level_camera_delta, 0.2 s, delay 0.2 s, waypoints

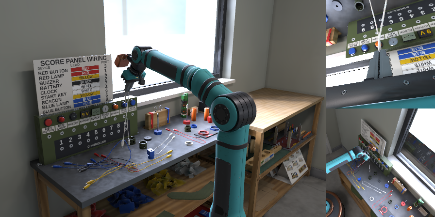R -178 319 1427, -39 82 42, -73 0 -68, 1. Camera 1508, 0 28 96, 100 -1 0

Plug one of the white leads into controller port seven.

R500500501501499500499
